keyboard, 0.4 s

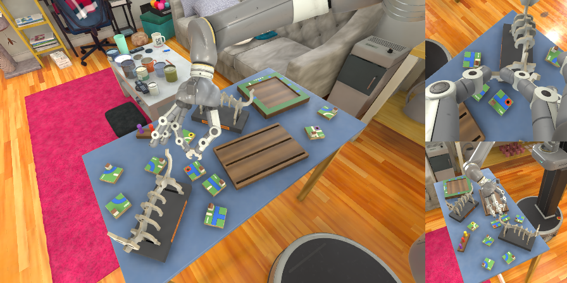R -71 424 337, -17 71 -68, -98 -2 22, 11, tips 0 -19 175, 30 96 175, 0 15 178, -30 94 176. Camera 638, -3 77 63, 100 4 0

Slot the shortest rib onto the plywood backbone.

> a75 r13 s42 e4 x11
